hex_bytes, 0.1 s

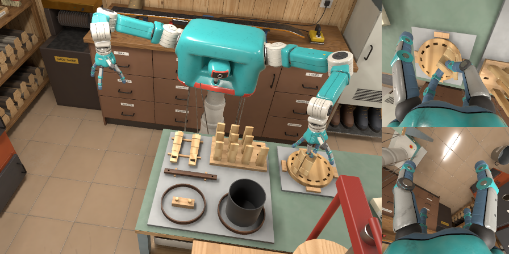R -319 769 1105, -1 100 1, -97 -1 26, 126, tips 0 -73 123, 72 0 123, 0 72 123, -72 0 123. L 525 881 802, 16 98 -16, -72 0 -70, 5, tips 0 8 122, 76 0 122, 0 -10 122, -83 0 119. Base. Camera 1060, 3 69 73, 100 -5 0

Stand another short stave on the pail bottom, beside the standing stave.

8008008008008008000008008008008008008008008008008008008007EF7F981E800800800FFF800800800800800800800800800800800800800800800
